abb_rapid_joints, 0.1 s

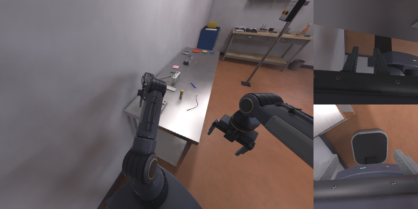R joints -40 27 5 88 -17 79 50, 376 28 1126, 0 0 -100, 0 -100 0, 110. L joints 26 52 -48 53 5 109 -28, 317 555 977, -59 -36 -72, 52 -85 0, 28. Torso joints 540. Base. Camera 27 63 1557, 47 53 -71, 75 -66 0
T_ROB_R: MoveAbsJ [-40.2,27.4,5.2,88.4,-16.7,79.4,50.4], vmax, fine, tool0;
T_ROB_R: g_MoveTo 110.0;
T_ROB_L: MoveAbsJ [25.8,51.8,-47.6,52.7,5.4,108.7,-28.1], vmax, fine, tool0;
T_ROB_L: g_MoveTo 28.0;
Set_torso [540.2];
Set_base [0.0,0.0,0.0];

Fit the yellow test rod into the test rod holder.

T_ROB_R: MoveAbsJ [-40.2,27.8,5.2,88.0,-16.7,79.5,50.4], vmax, fine, tool0;
T_ROB_L: MoveAbsJ [26.0,52.2,-47.5,52.1,5.5,108.9,-28.1], vmax, fine, tool0;
Set_base [3.6,7.8,-0.8];
